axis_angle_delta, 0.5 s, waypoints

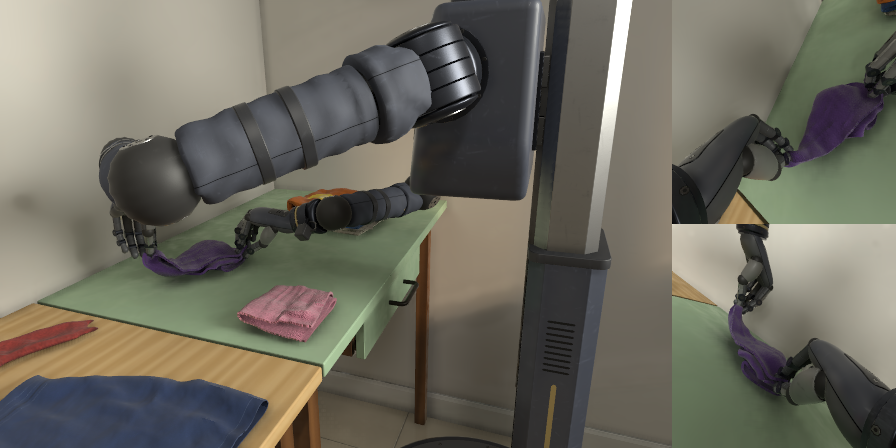R 514 8 831, 62 9 -78, 77 10 63, 0, tips 15 37 125, 22 52 126, 7 52 126, -13 47 122, -27 49 109. L 616 168 875, 0 0 -100, -74 68 0, 0, tips 15 -48 121, 23 -59 127, 3 -53 125, -12 -49 122, -28 -50 109. Base. Camera -70 824 1201, 39 -87 -31, -92 -39 -4

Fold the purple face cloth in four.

right position: -0.3 -0.1 2.3; rotation: -0.15 0.92 0.37 5.9; thumb: 0.6 4.6 -2.7; index: -0.3 -2.8 -1.4; middle: -0.2 -1.4 -0.8; ring: 0.0 0.1 0.0; little: 0.0 0.1 0.0
left position: 0.0 0.0 0.0; thumb: 0.6 -3.0 -1.9; index: -0.3 2.6 -1.2; middle: 0.1 1.0 -0.6; ring: 0.0 -0.1 0.0; little: 0.0 0.0 0.0
base: 0.0 0.0 0.0
